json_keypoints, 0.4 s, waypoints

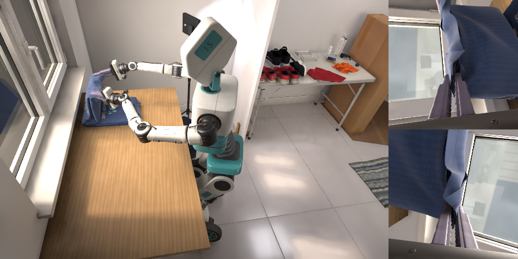R 857 -288 1002, 92 28 -26, 24 9 97, 8. L 782 -87 1002, 92 -32 -21, -25 -9 -96, 8. Base. Camera 0 1102 1951, 9 -73 -68, -98 -17 5
{"right": {"points": [746.2, -321.7, 1033.6, 853.6, -289.2, 988.8, 860.4, -286.6, 1015.8]}, "left": {"points": [671.1, -49.1, 1027.2, 778.6, -88.3, 988.4, 785.6, -85.9, 1015.3]}, "base": [0.0, 0.0, 0.000]}

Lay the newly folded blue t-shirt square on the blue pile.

{"right": {"points": [718.5, -339.8, 1013.7, 821.5, -302.3, 963.8, 827.8, -299.9, 982.6]}, "left": {"points": [640.6, -59.7, 1005.2, 745.7, -100.0, 961.9, 753.5, -97.1, 985.0]}, "base": [-0.3, 0.0, 0.000]}
